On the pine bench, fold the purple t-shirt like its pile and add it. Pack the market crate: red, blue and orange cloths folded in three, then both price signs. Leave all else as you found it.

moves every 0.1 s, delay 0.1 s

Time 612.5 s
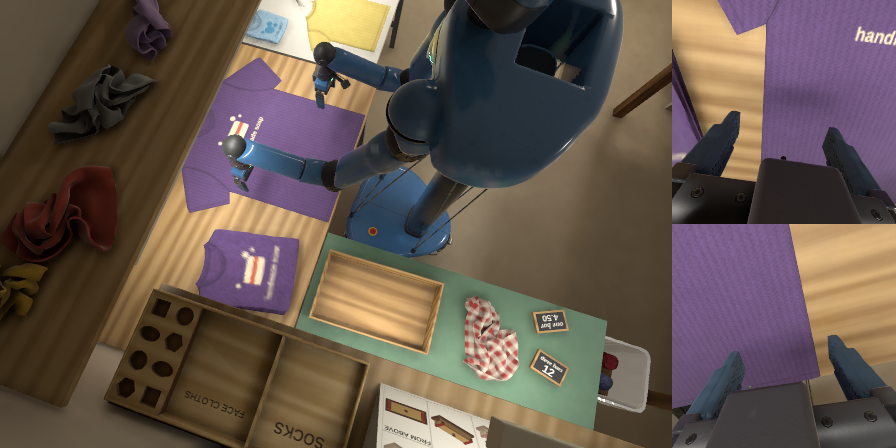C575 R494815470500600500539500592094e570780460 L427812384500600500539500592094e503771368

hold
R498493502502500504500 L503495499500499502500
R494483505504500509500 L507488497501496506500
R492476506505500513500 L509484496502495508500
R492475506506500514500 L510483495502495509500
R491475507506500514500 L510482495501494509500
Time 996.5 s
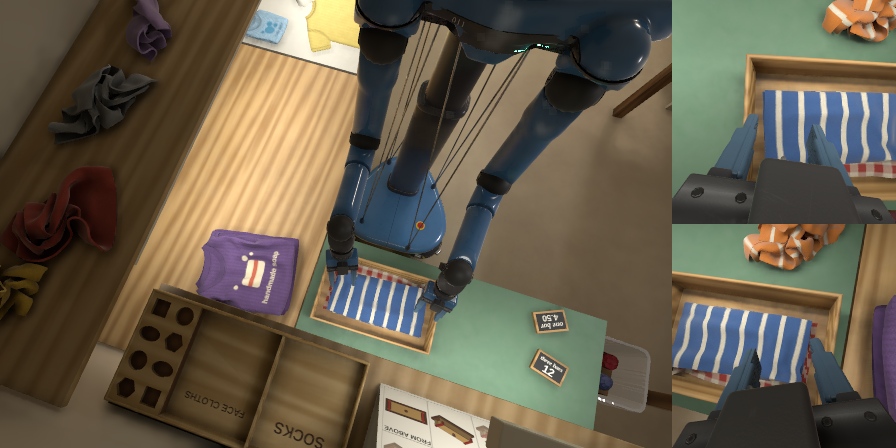C575 R509796286504583444400501494057e527761395 L575802263480588457409500542056e623760358

hold
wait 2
B504500497
B510501493
B517502488
B523502484
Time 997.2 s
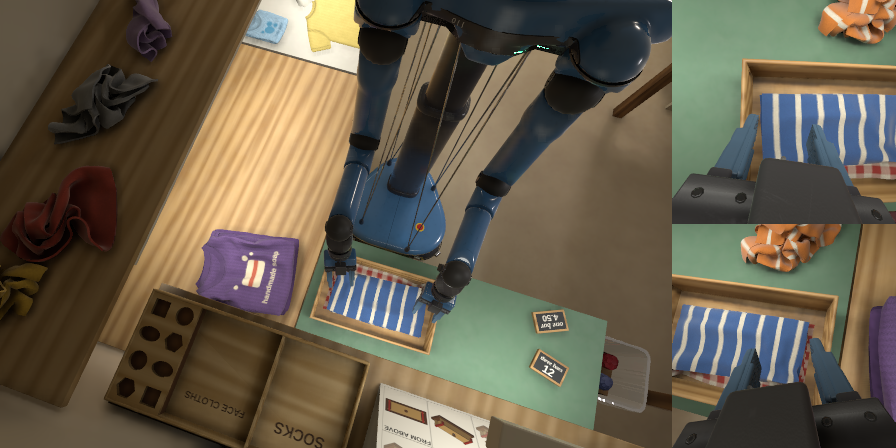C575 R506795284503583444400500496057e526761392 L572802260479588457410500544056e621760354

B528502481
B531503479
B532503478
B531503479
B528503480
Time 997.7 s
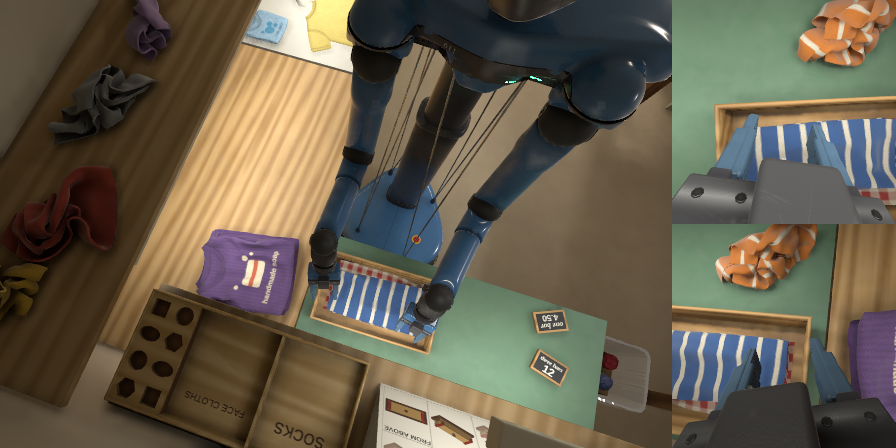C575 R492796274498583444400501504057e520761381 L555803244476588460414500551056e613760335

B524502483
L501499501 B518501487
B512501492
L501498502500500500500
hold
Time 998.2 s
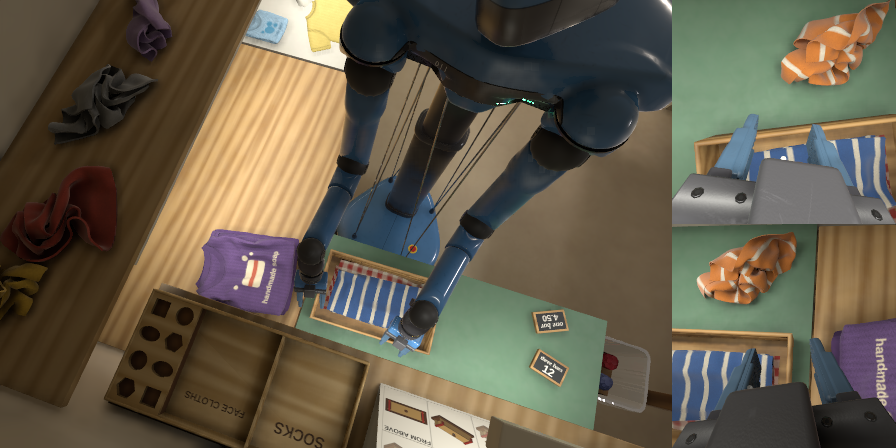C575 R484796269496583444400501508057e517761375 L546803237475589461416500554056e608760325

hold
B501500500
hold
Re500504499 Le500504499
Re499508498 Le499508499
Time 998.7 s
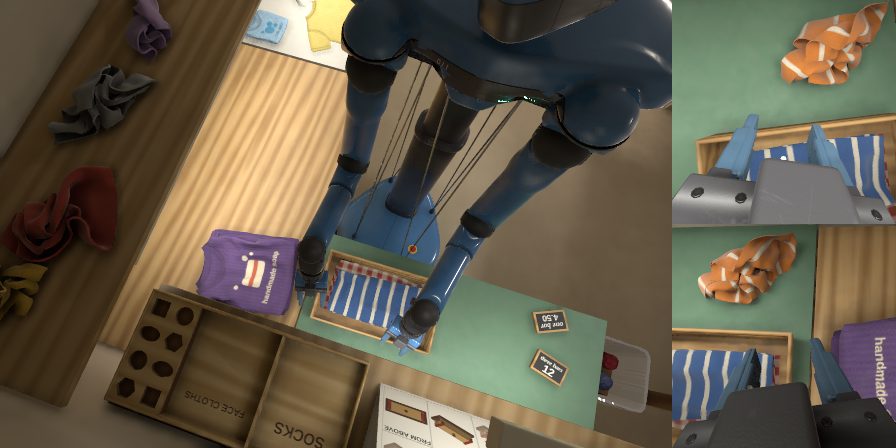C575 R484796270496583444400501508057e517762375 L547802237474588461416500554056e607760325

R500498500e499510498 L500499500e499510499
Re499510497 Le499510498
Re499512497 Le498512498
Re498514496 Le498514498
Re498515496 Le498515497
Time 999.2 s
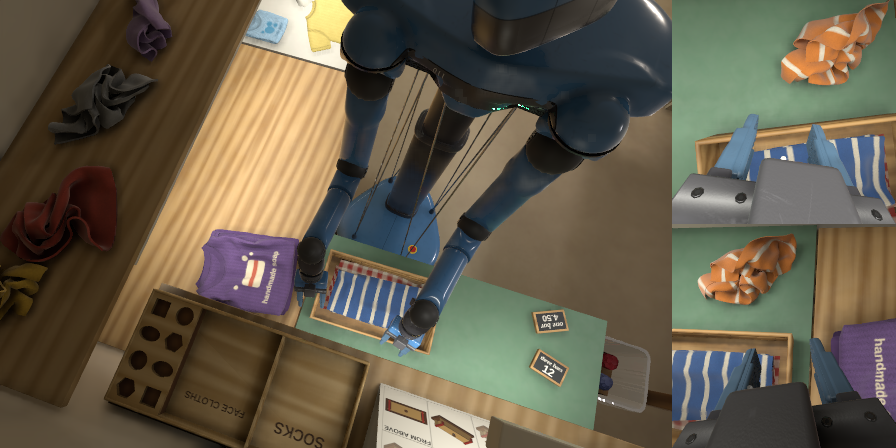C575 R484795270496583444400500508057e516768373 L547802238474588461416500554056e607767324

Re498516495 Le497516496
Re497518494 Le497517496
Re497519493 L500499500e496518495
Re497519493 Le496519495
Re497519492 Le496518494
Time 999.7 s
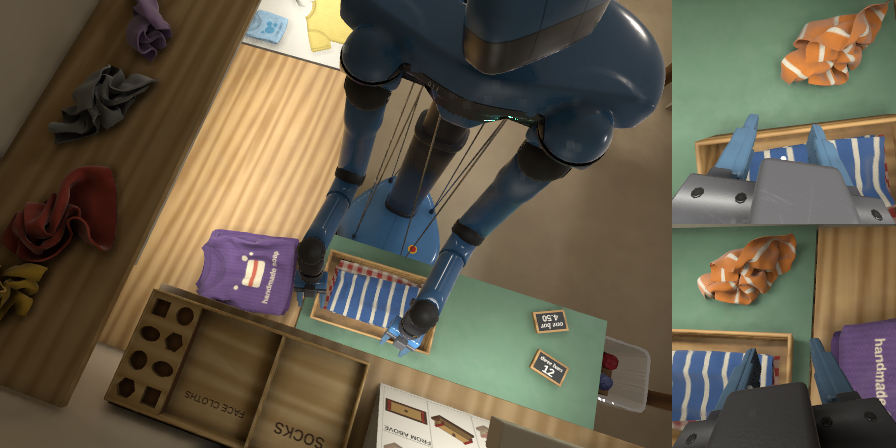C575 R484795270496583444400501508057e515778370 L547802237474588461416500554056e605776322

Re496518492 Le496518494
Re496518491 Le495517493
Re496518491 Le495517493
Re496517490 Le495517493
Re496517490 Le495517493
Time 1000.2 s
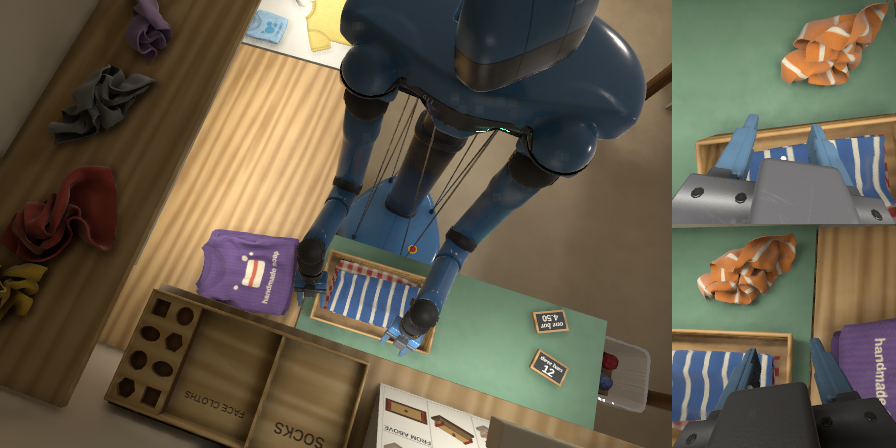C575 R484795270496583444400501508057e513788366 L547802237474588461416500554056e603786319

Re496517490 Le494517492
Re495517489 Le494516492
R500500500e495516489 Le494516492
Re495516489 Le494516492
R500500500e495514489 Le494514492
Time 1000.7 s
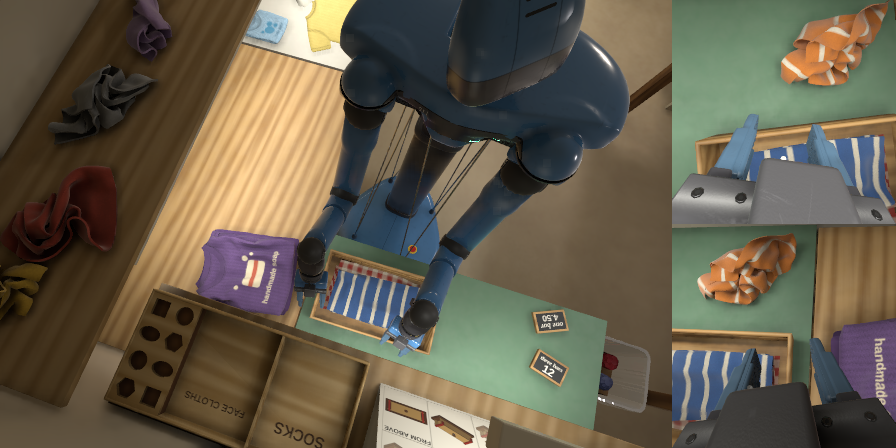C575 R484795270496583444400501508057e511797360 L547802237474588461416500554056e600795314

Re496512491 Le495512493
R500500500e497509492 L500500500e496509494
Re498507494 Le497507496
Re498506495 Le498506497
L500501501
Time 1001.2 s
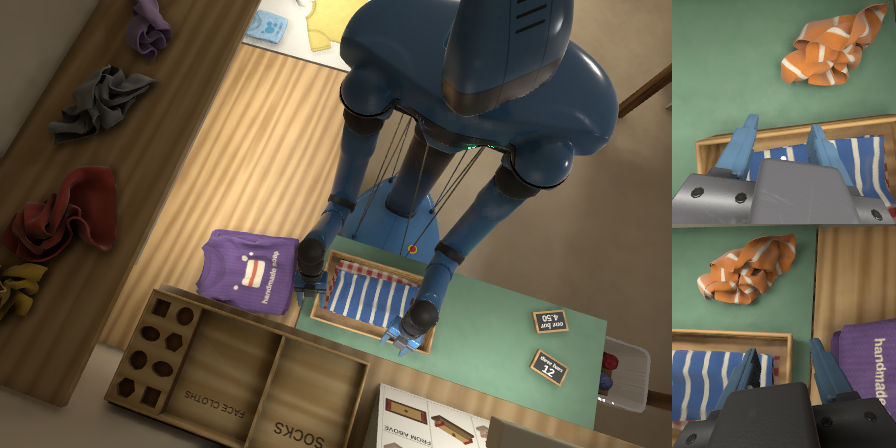C575 R484795270496583444400501508057e509802356 L547802237474588461416500554056e598800311

hold
L500500500
hold
hold
L493505492500506499500
L485511484499512498497
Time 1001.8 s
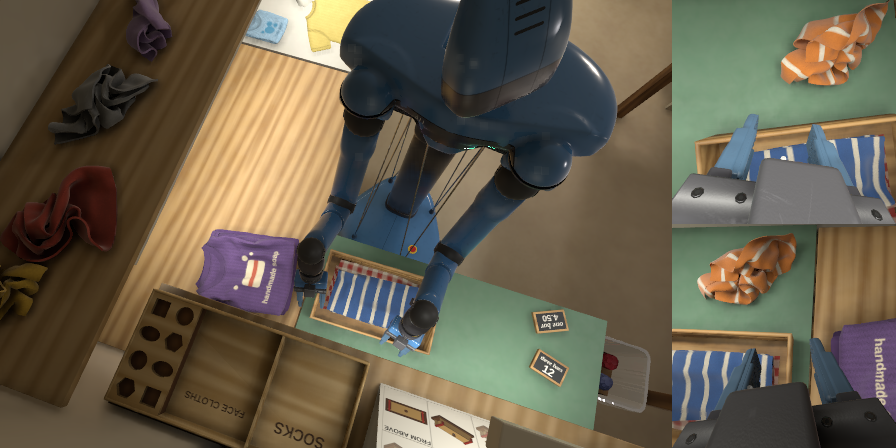C575 R484795270496583444400501508057e509802356 L545803236474589462418500557056e597800310

L482513481499513498500
L482513481499513499500
L483512481498514499500
L484511481498514498500
L483511482499513498500
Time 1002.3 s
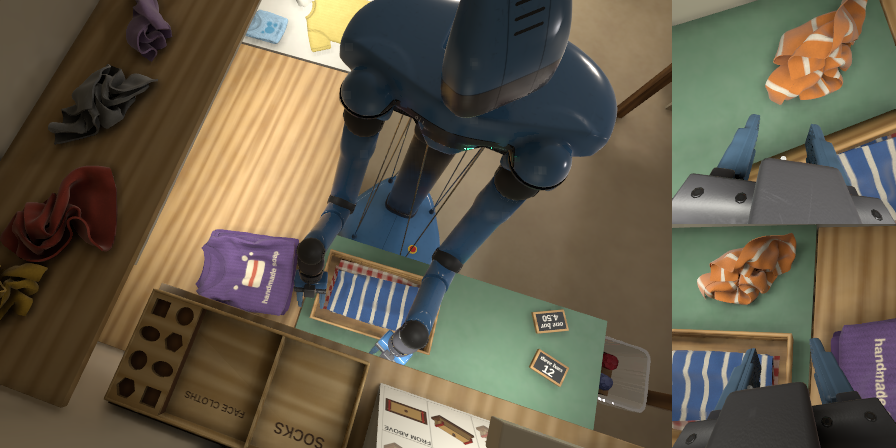C575 R484796270496583444400501508057e509802356 L536810225468589468436505576053e594795303

L482512481499513498497
L482513481499514498500
L483512481498514499500
L484511482498514499500
L484512482499513498497
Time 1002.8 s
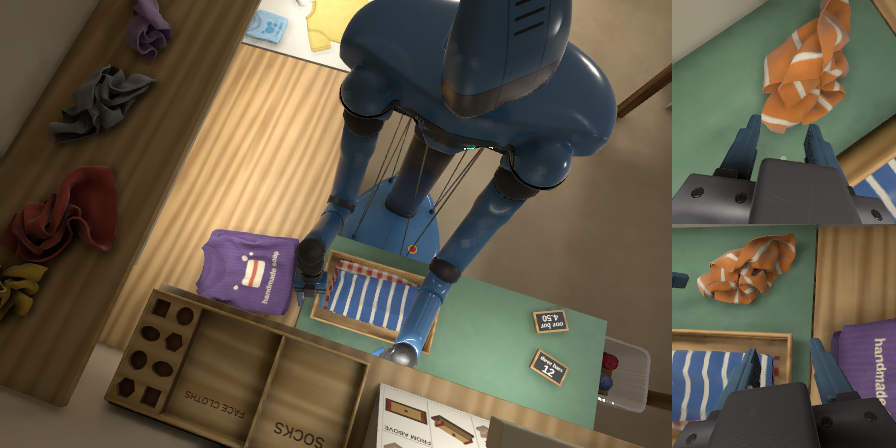C575 R484796270496583444400501508057e509802356 L526817215463590475458508590050e589788294

L483512482499513498500
L484511483499513499500
L491506489499508499500
hold
hold
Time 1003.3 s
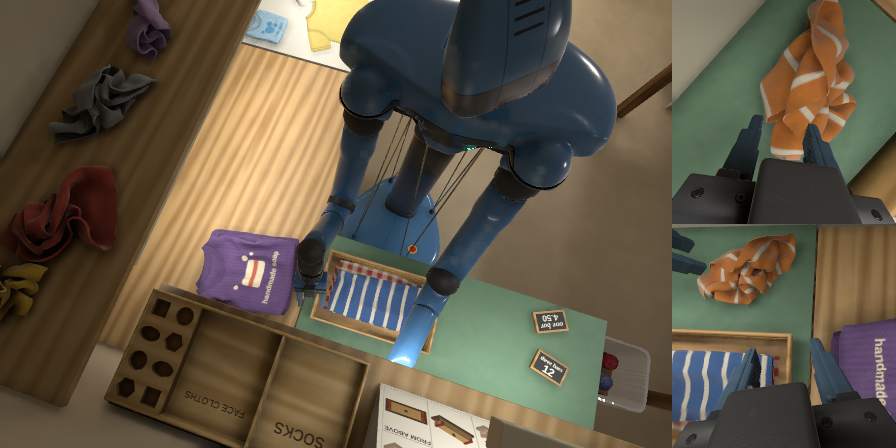C575 R484796269496583444400501508057e509802356 L520822208462590480474510596047e585779287

hold
hold
hold
L500501500
L500501500
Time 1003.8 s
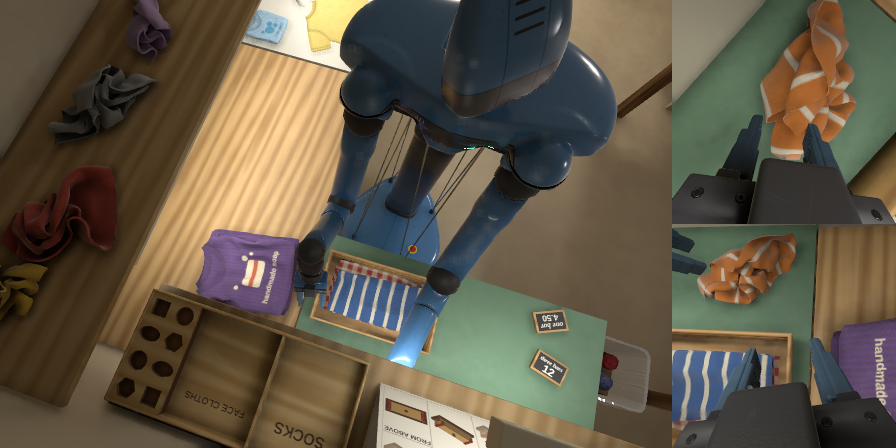C575 R484796270496583444400501508057e509802356 L520822208462590480474510596047e585779287

hold
hold
L495505500
L491511500
L489513500
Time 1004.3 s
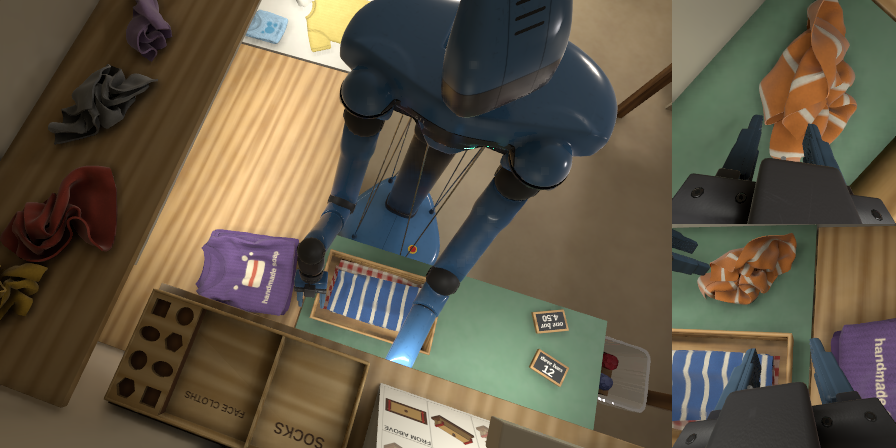C575 R484796270496583444400501508057e509802356 L518824208462590480474510596047e584779286

L490513500
L492512499
L493511499500500500496
L496506499
L500502498
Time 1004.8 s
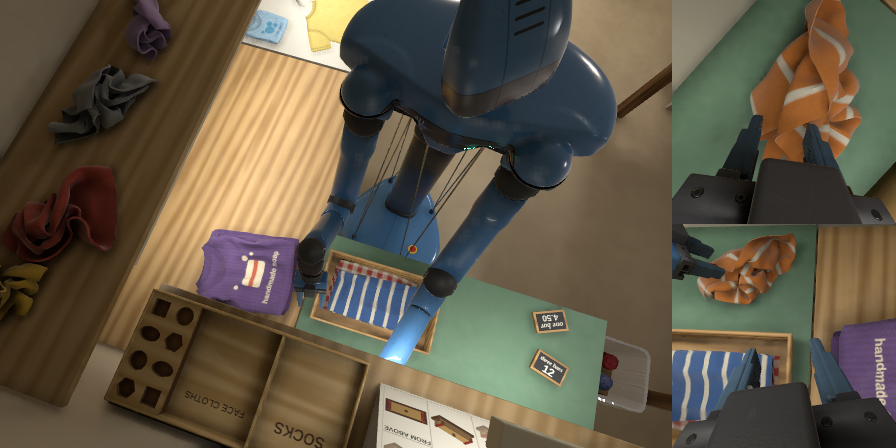C575 R484796270496583444400501508057e509802356 L514831208462590480474510596047e581775285

hold
L501499498
L500499498499500500496
L500499498
L501500499500500500496
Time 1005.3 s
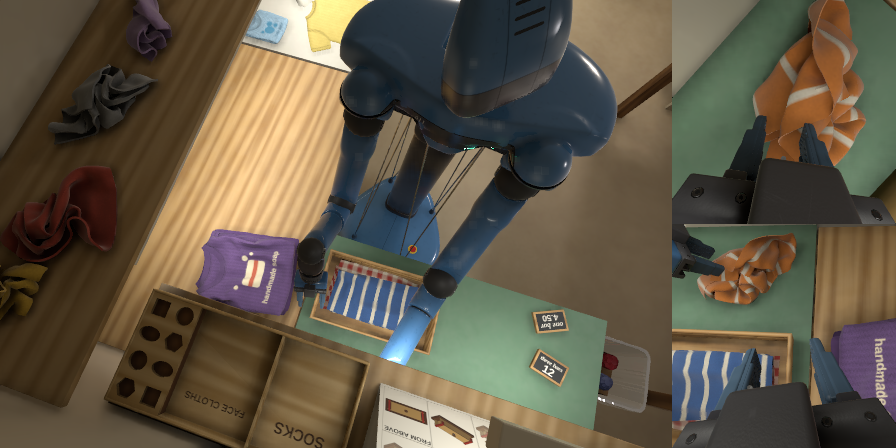C575 R484796270496583444400501508057e509802356 L514831206462590480474511596039e581775285

L501499498
L501499499500500500496
L500499499
L501500499500500500496
L501500498
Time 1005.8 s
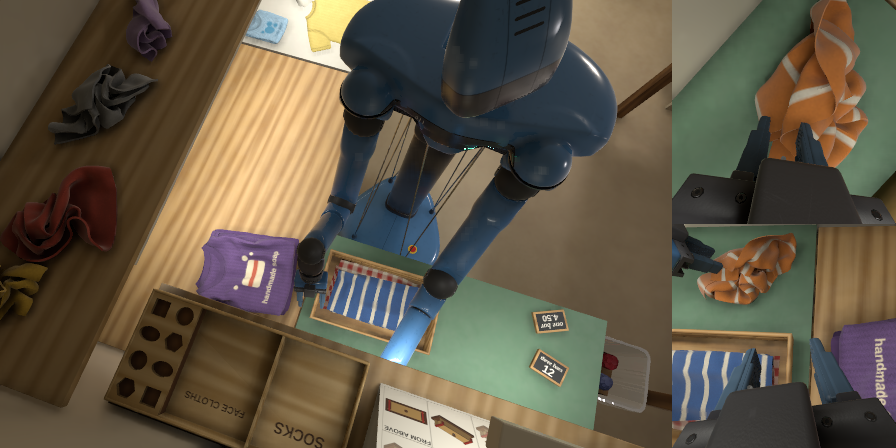C575 R484796270496583444400501508057e509802356 L514830205462590480474511596027e581774284

L500500499500500500496
hold
L500499500500500500496
hold
L500500500500500500496
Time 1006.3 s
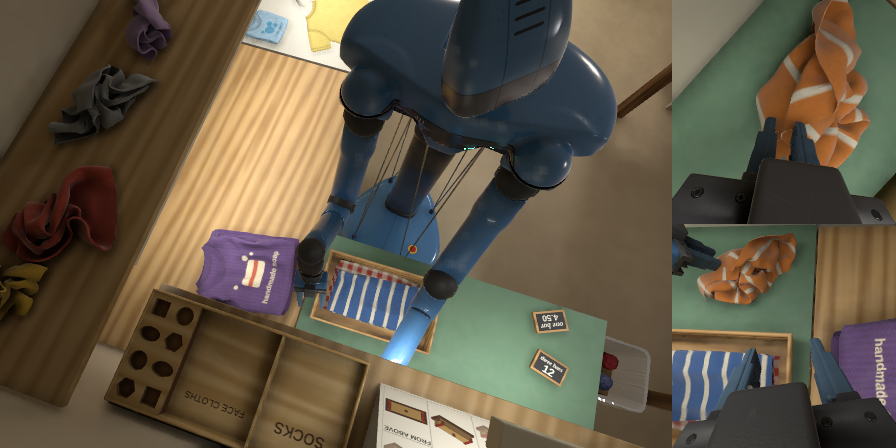C575 R484796270496583444400501508057e509802356 L514830205462590480474511596019e581774283

L500500501
L500499501500500500496
hold
L500500500500500500497
hold
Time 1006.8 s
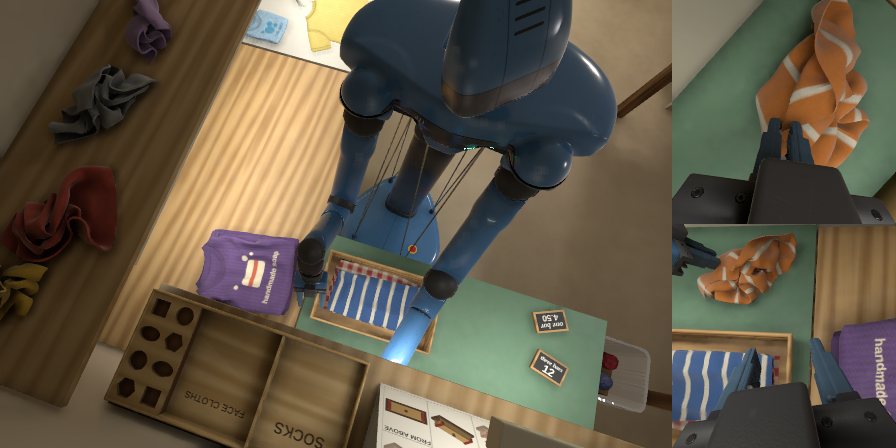C575 R484796270496583444400501508057e509802356 L514830205462590480474510596006e581774284

L500500500500500501497
hold
L501499500500500500500
hold
hold
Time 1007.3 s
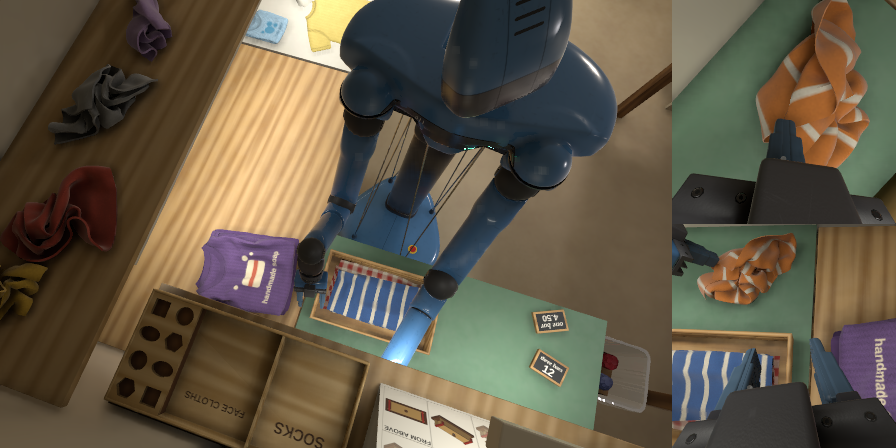C575 R484796270496583444400501508057e509802356 L515830205462590480474510596000e581774284

hold
L501494501496505499506
L503488502491510498507
L504487503490511497500
L504489504490511497509
L503490504490511497500
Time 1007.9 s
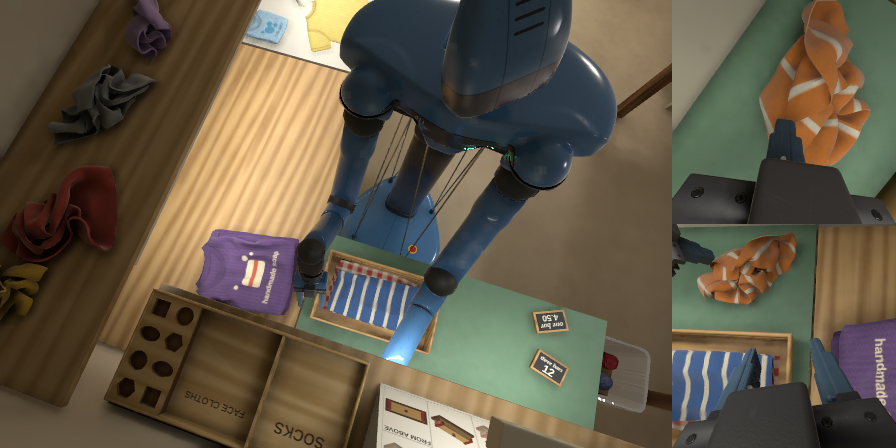C575 R484796270496583444400501508057e509802356 L516826206461589474488523597000e583780288

L504492503490511497500
L504494503490511498500
L504496504490511498503
L504498504490511497500
L504499505489511497500
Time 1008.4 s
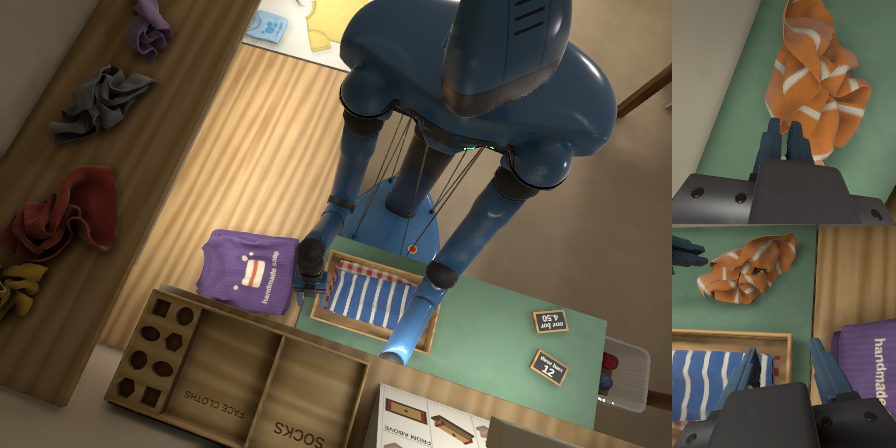C575 R484796270496583444400501508057e509802356 L518822208459585466510541591011e586786294

L504500505489511498500
L504501506490511498504
L504502506490511497500
L505503506490511497500
L505503506490511498500
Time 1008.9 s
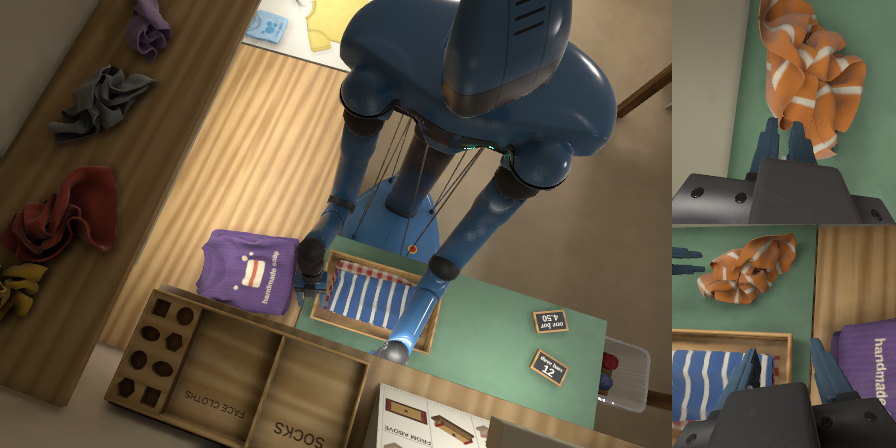C575 R484796270496583444400501508057e509802356 L520823211456579459530557576015e591793301

L505504507490511498503
L504506508490511497500
L504507508490511497500
L504508509490511498500
L505509508491510498500
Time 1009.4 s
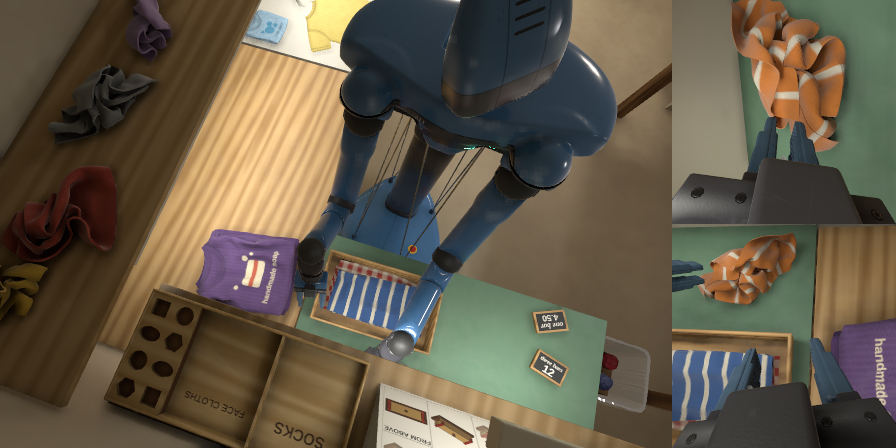C575 R484796270496583444400501508057e509802356 L523826215450573454548568556018e596799308

L503506505494506499500
L501501502498502500503
hold
hold
hold
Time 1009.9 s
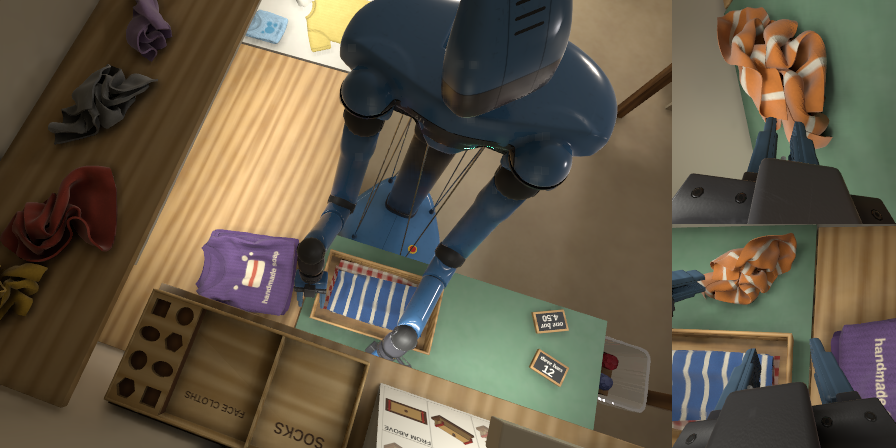C575 R484796270496583444400501508057e509802356 L524828217447571453553571547019e598800310

hold
L500500500
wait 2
L497503496
L493506492
L492508492
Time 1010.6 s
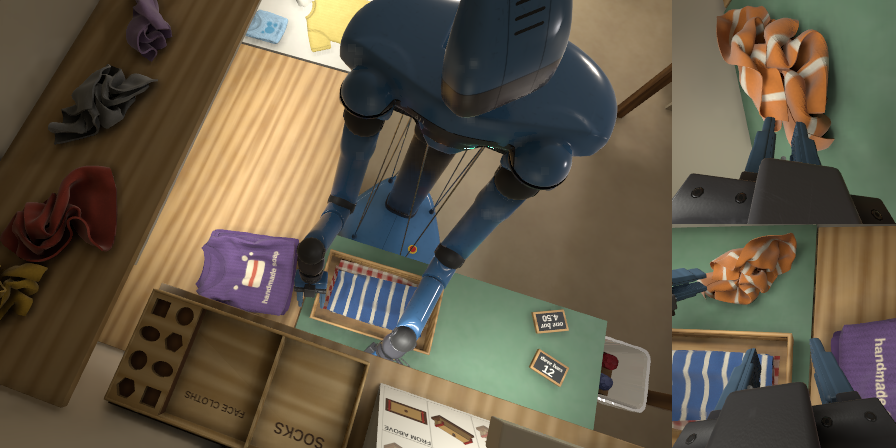C575 R484796270496583444400501508057e509802356 L522829215447571453553571547021e597799308

L493509493
L494509494
L495508495
L494508495
L494508495
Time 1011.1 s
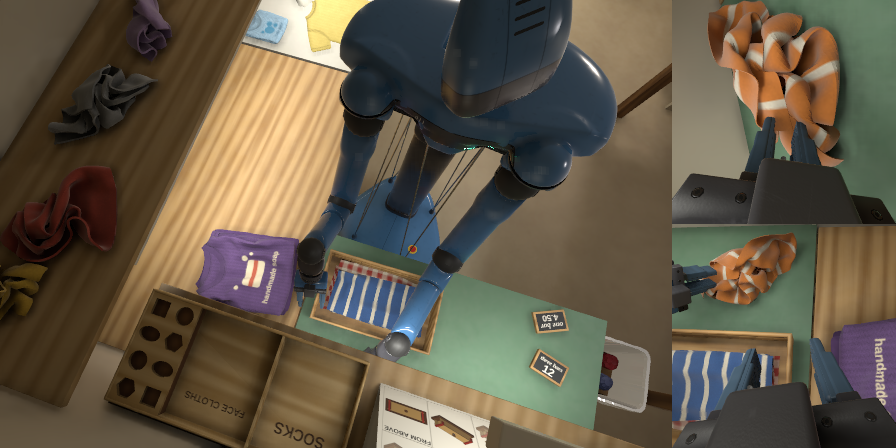C575 R484796270496583444400501508057e509802356 L518834212447571453553571547021e594797305

L494509495
L494507496
L497504498500500500497
hold
hold
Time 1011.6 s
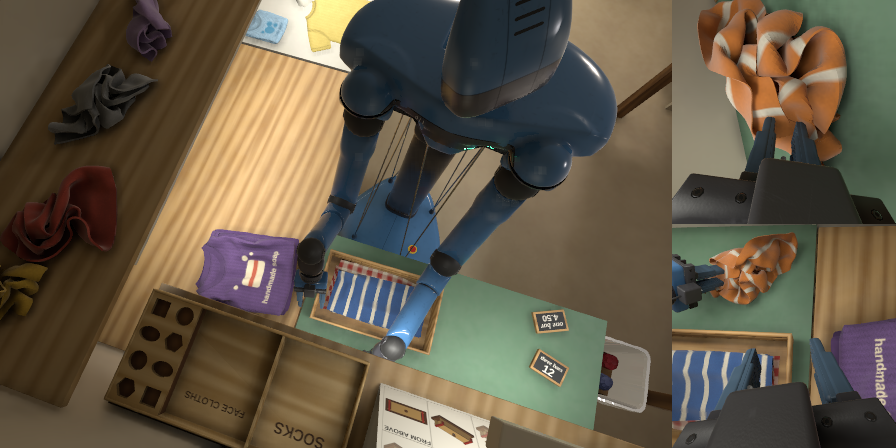C575 R484796270496583444400501508057e509802356 L516838210447571453553571547021e593795303

L500499500500500500496
hold
L500500500500500500503
L500500500
hold
hold
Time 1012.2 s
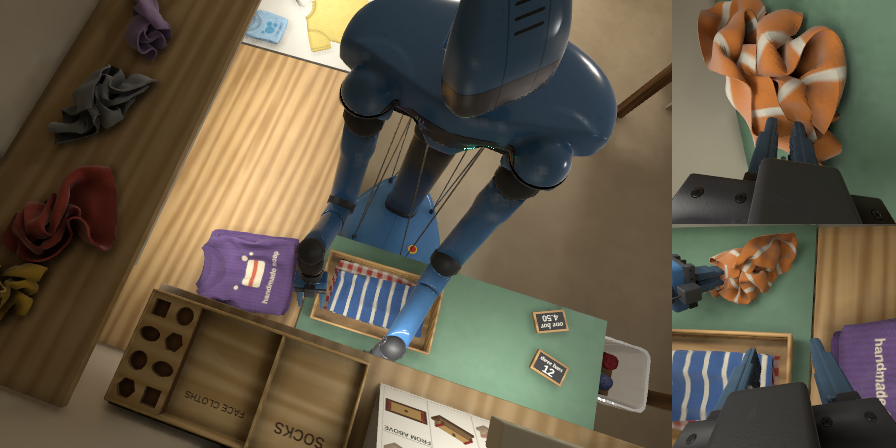C575 R484796270496583444400501508057e509802356 L516838210447571453553570547017e593795303

L502500501499500500511
L503501503499500500516
L504502504500500500500
L504501504
L504500504
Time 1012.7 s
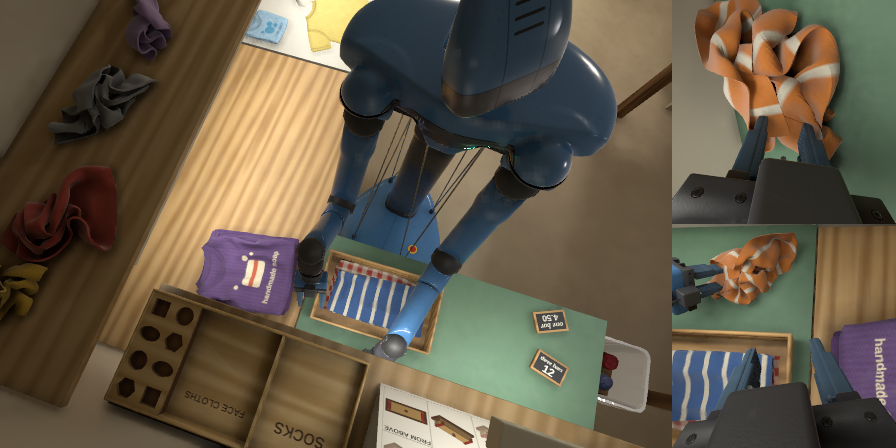C575 R484796270496583444400501508057e509802356 L518838211447571453553571547036e594796305

L503498503
hold
hold
hold
L510501500503501497500
L520502500505502494500
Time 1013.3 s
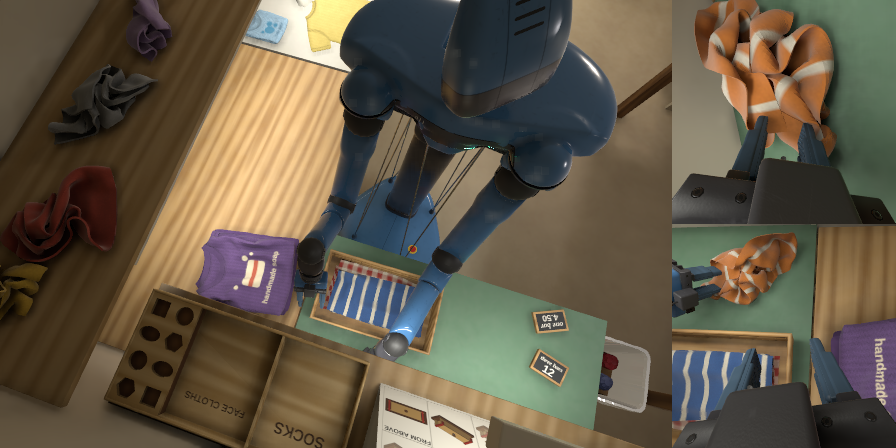C575 R484796270496583444400501508057e509802356 L519838212448571453553570547036e595797305

L519502500506501494500
L514501501506499494500
L510495502507495493500
L507488503507490493500
L505482504507488493500
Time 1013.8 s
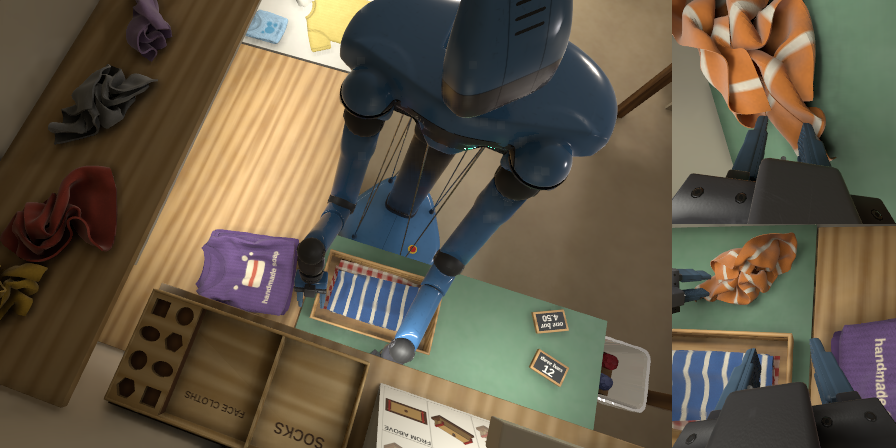C575 R484796270496583444400501508057e509802356 L527837212459582461559557557036e594795303

L505481504507487494500
L504482503507487494500
L504487502507488494500
L504491501507488497500
L503495501507486500503
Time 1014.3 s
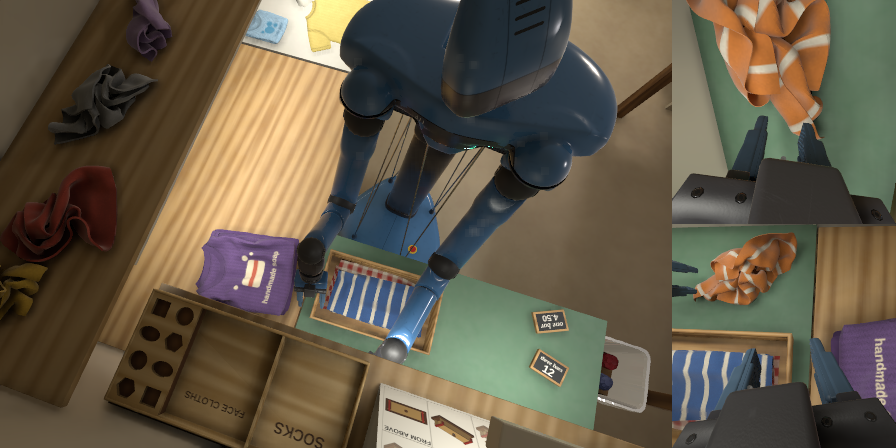C575 R484796270496583444400501508057e509802356 L530829214477591464548542577036e588791298

L502496500507486501500
L502497500507486501500
L502496500507486501500
L502497501507487501500
L502497501507487501500
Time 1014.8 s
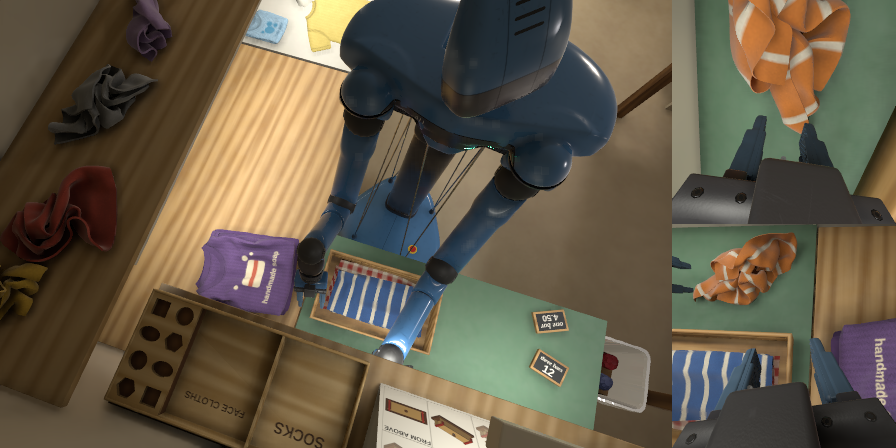C575 R484796270496583444400501508057e509802356 L531827214484595472524532592039e586786294

L502498501507486501503
L502497500506486501500
L502497501506486501500
L502497501507486501500
L502498501507486501500
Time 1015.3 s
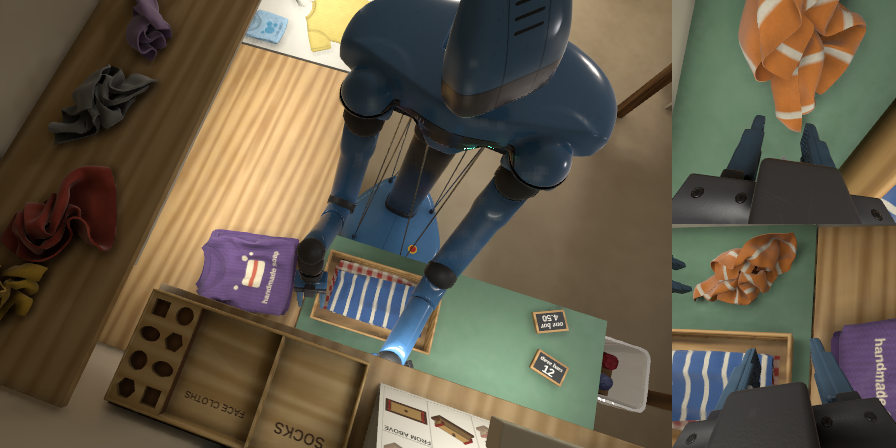C575 R484796270496583444400501508057e509802356 L532825215489597480498520598042e584782290

L502499501507486501500
L502499501506486501504
L502499501506486501500
L502498501507487501505
L502499501507487501500
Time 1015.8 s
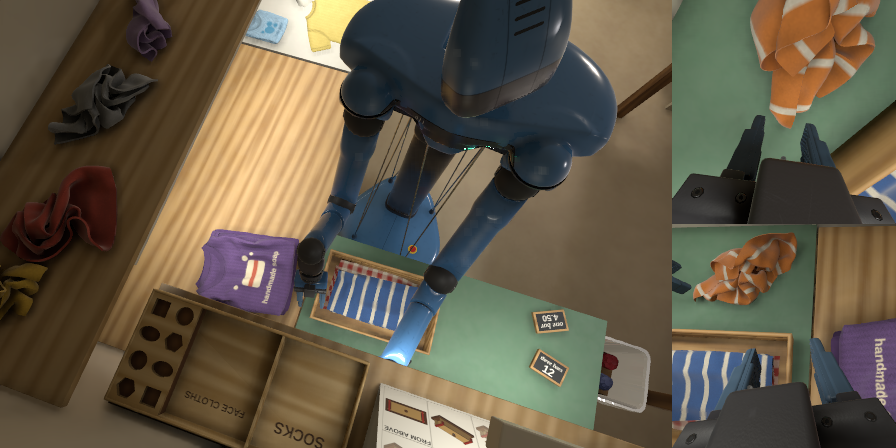C575 R484796270496583444400501508057e509802356 L533825215491599490471507596043e582778286

L501500501506487501500
L500499500504492501500
hold
hold
L501500501
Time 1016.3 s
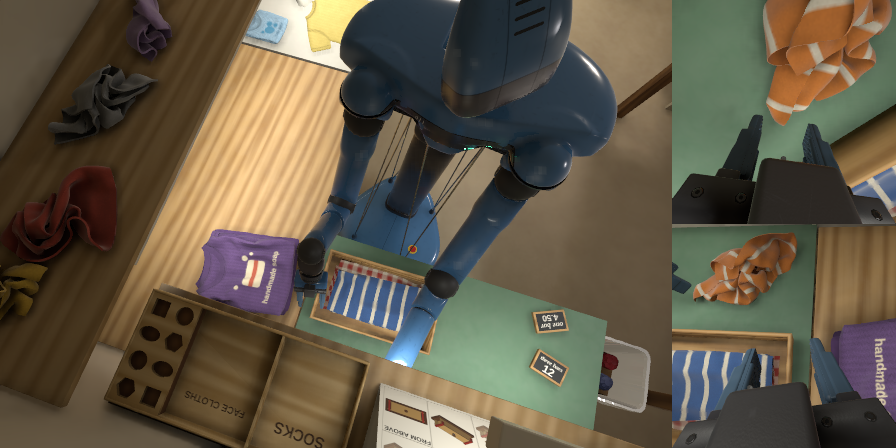C575 R484796270496583444400501508057e509802356 L533825215490599496458500591047e582775284

hold
L500500500
hold
L500501500
L504507501500500499500
L508514501501499498500
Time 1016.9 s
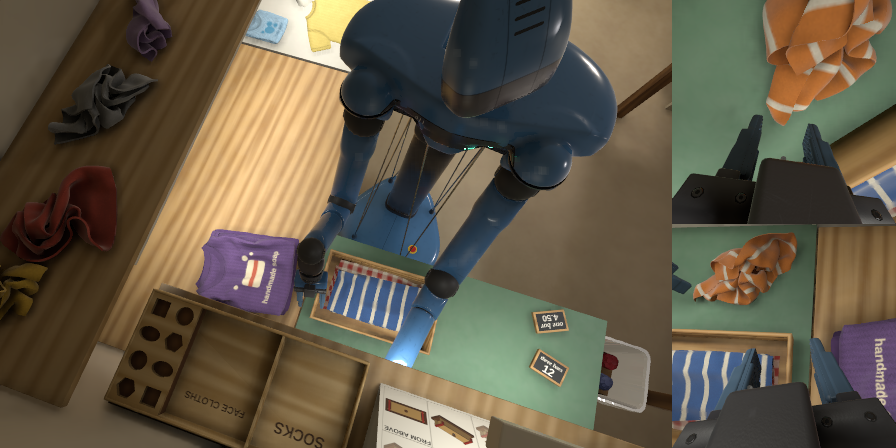C575 R484796270496583444400501508057e509802356 L534825215491599496458500591047e582776284

L509517501501499498500
L507517501500500498503
L505518501500500498500
L503518501501500498500
L502518501
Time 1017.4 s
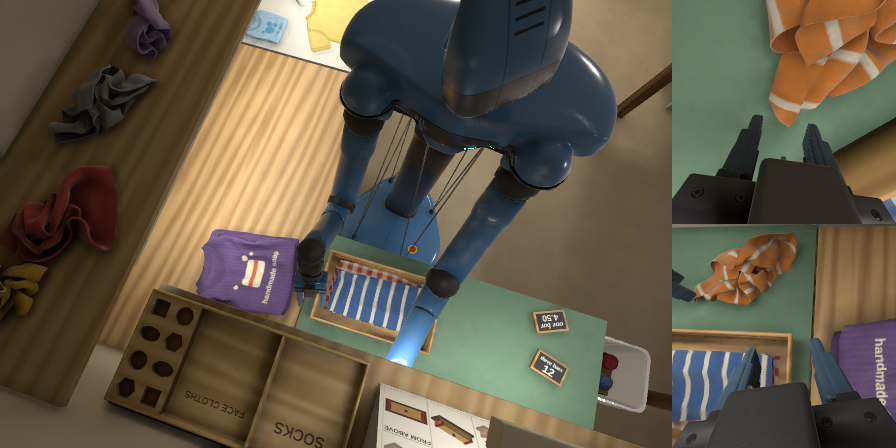C575 R484796270496583444400501508057e509802356 L538835216495600497457500590050e583776285

L501518500
L500519500
L500517500
L500510500
L500502500
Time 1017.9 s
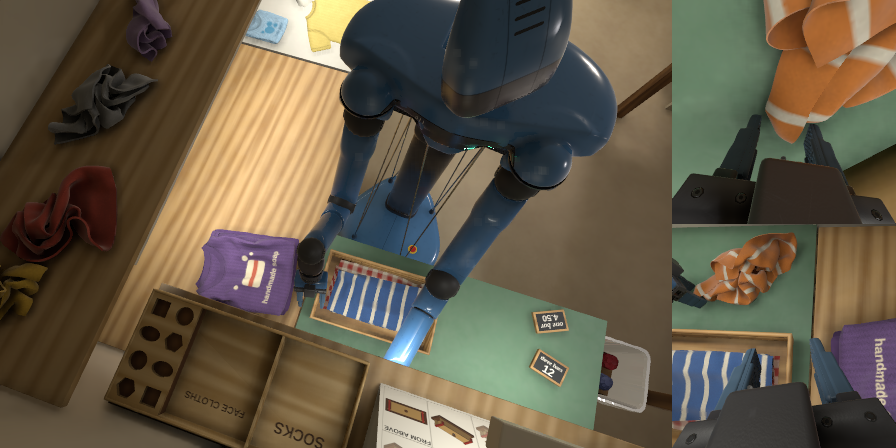C575 R484796270496583444400501508057e509802356 L538845216495600498457500590050e583775284

hold
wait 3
L500500500500500500492
hold
hold
hold
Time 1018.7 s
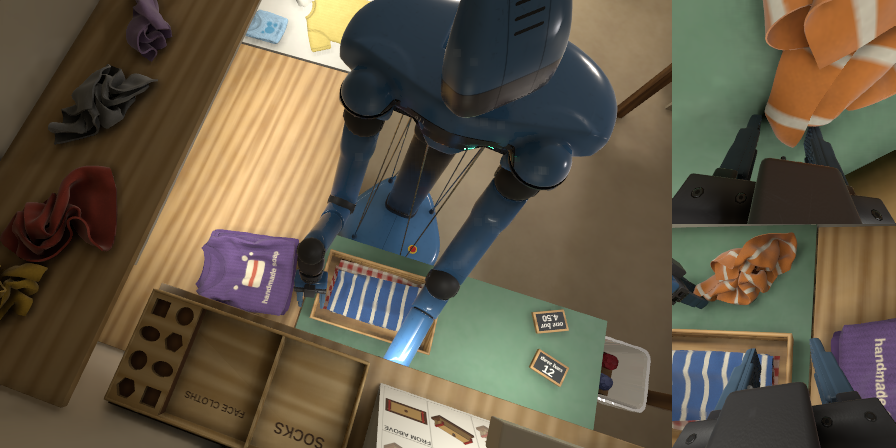C575 R484796270496583444400501508057e509802356 L538845216495600498457500590049e583775284

hold
hold
L500499500500500500493
hold
hold
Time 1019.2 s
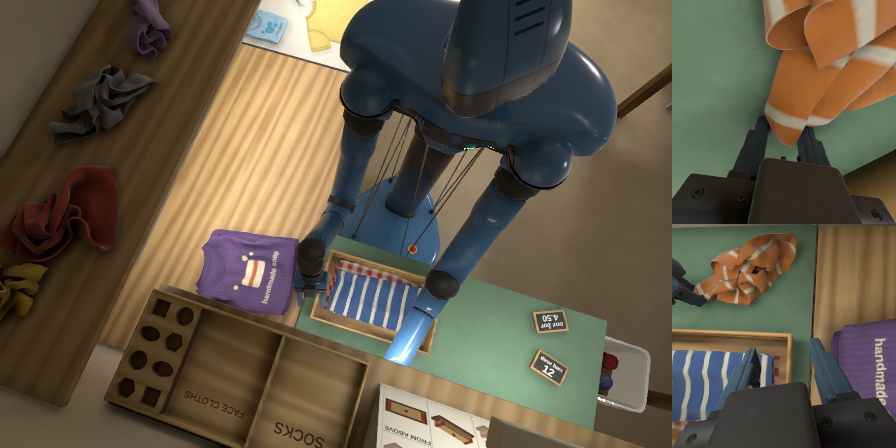C575 R484796270496583444400501508057e509802356 L538845216495600498457500590035e583775284

hold
L500500501500500500493
hold
hold
hold
L500500500500500500493
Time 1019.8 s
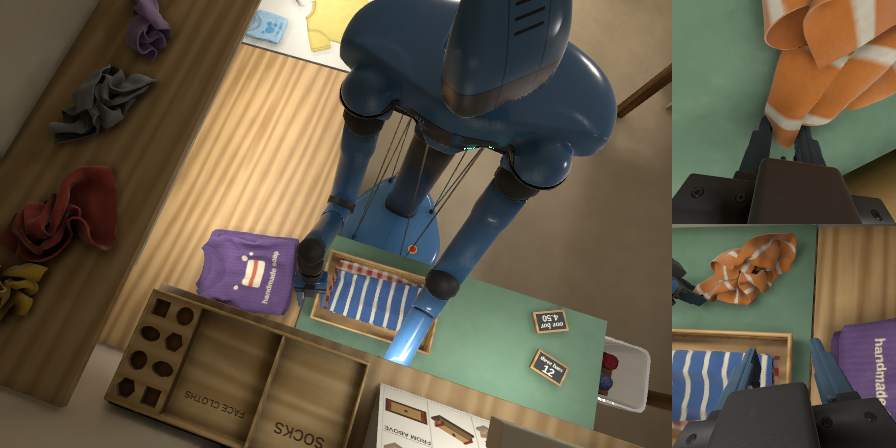C575 R484796270496583444400501508057e509802356 L538845216495600498457500590028e583775284

hold
hold
hold
L500499500500500500493
hold
hold
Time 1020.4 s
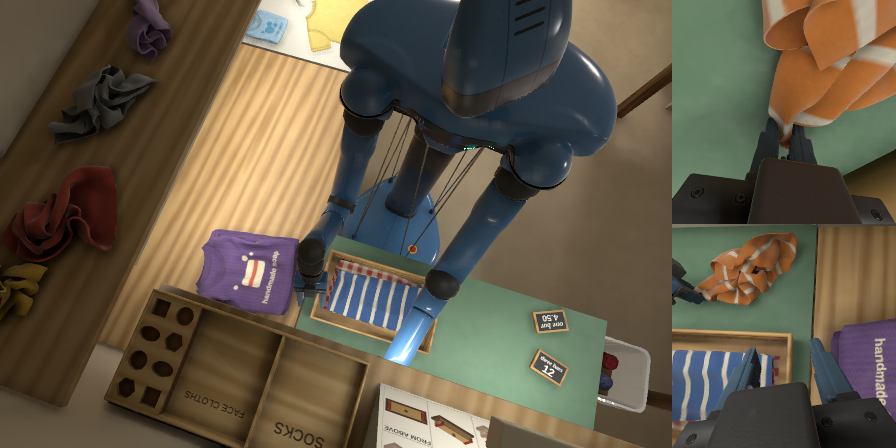C575 R484796270496583444400501508057e509802356 L538845216495600498457500590015e583775284

hold
L501500500500500500494
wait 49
L500499500500500500495
hold
hold
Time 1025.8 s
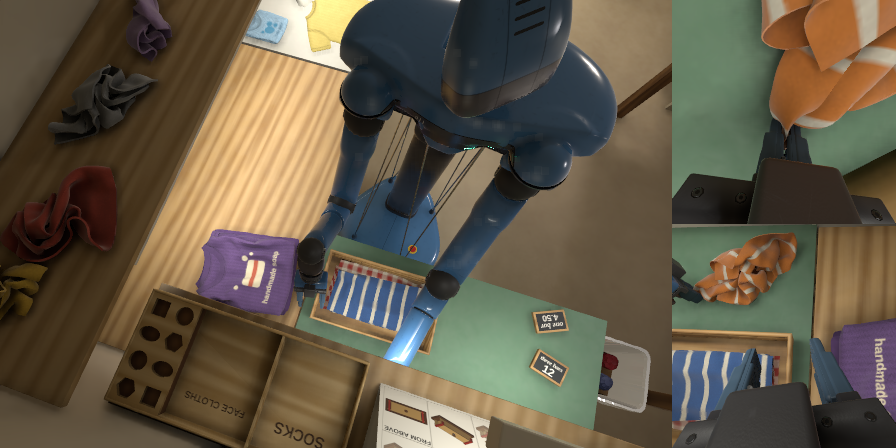C575 R484796270496583444400501508057e509802356 L538845216495600498457500590008e583775284

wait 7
L500500501
hold
hold
hold
L500486500497503501505
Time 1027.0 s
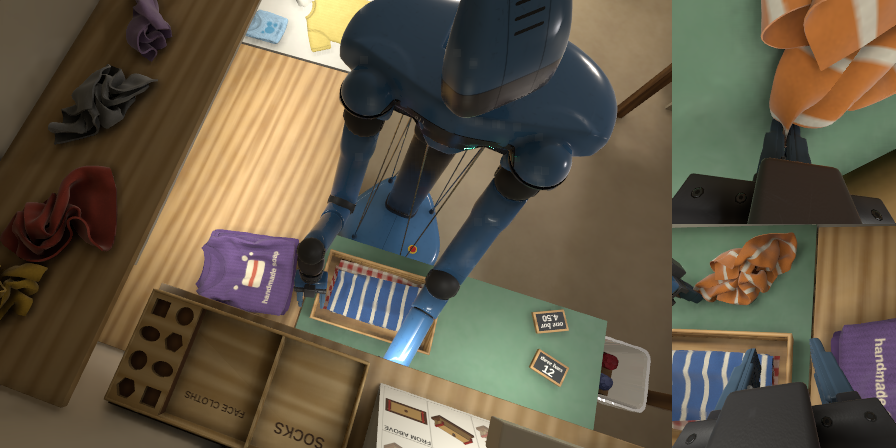C575 R484796270496583444400501508057e509802356 L538845216495600498457500590007e583775284

L500473500495506501500
L501469502495507501500
L501470503495506501500
L501472503494507500500
L501475502492508500500
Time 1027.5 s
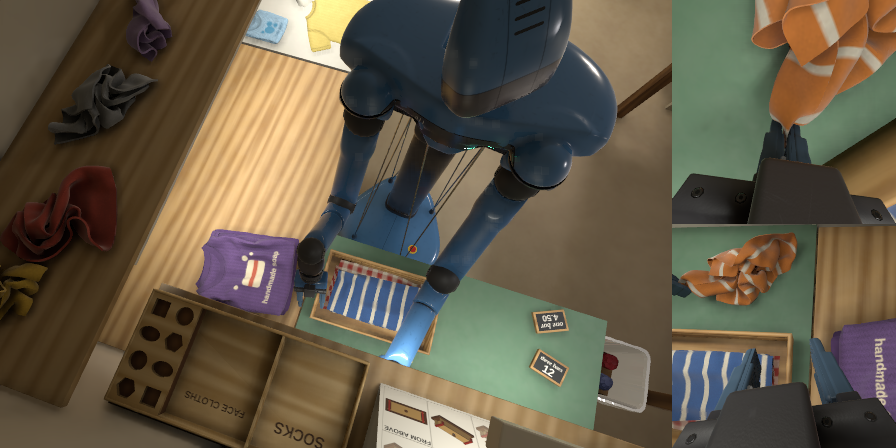C575 R484796270496583444400501508057e509802356 L538831216493599489467508594007e586783290

L500476503490509499500
L499476504488509499500
L499477506488509499500
L499479507489509499500
L497479507489509499500
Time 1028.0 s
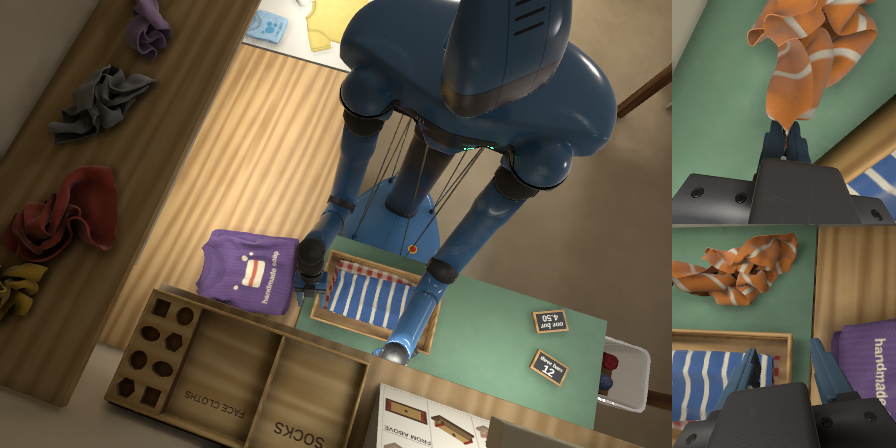C575 R484796270496583444400501508057e509802356 L538818219491595471483528595007e587790298

L497478507488509499500
L497478508488509499500
L497477509488509499500
L497476509488509499500
L496476510489509500500
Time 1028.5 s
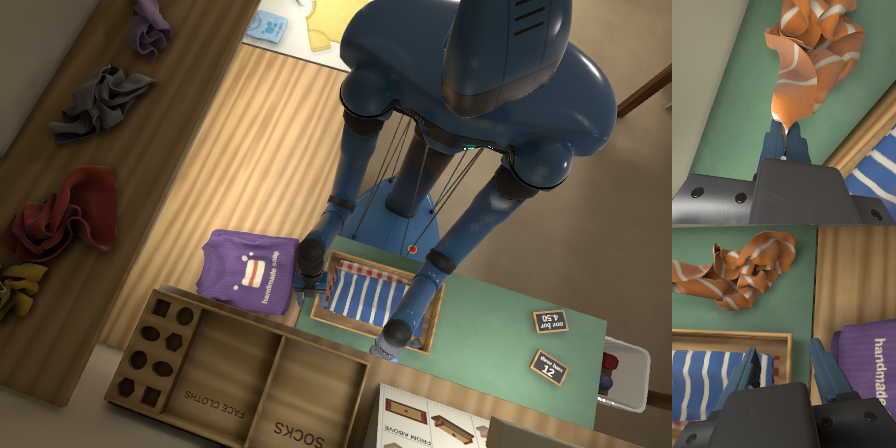C575 R484796270496583444400501508057e509802356 L536805223485587452500548587007e589795305

L496475510489509500500
L496474511489509499500
L495473512489509499500
L495473512489509499500
L494472514489509499500
